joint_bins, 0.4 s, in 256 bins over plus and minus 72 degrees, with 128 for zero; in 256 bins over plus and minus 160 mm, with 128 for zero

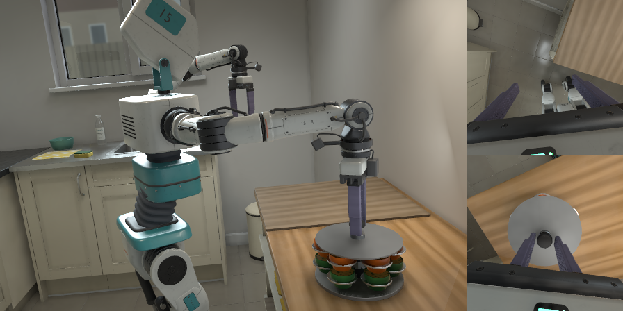R joints 71 103 -69 76 94 -93 -151, 264 -698 993, 1 0 -100, 82 57 1, 45. L joints 126 27 -99 91 -58 97 -116, 428 103 1166, 0 0 -100, 0 -100 0, 128. Torso joints 384. Base. Camera -367 -1338 1373, 44 87 -22, 88 -47 -8

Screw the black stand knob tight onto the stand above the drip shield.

128 128 128 128 128 128 128 50 128 128 128 128 128 128 128 255 128 128 128 128
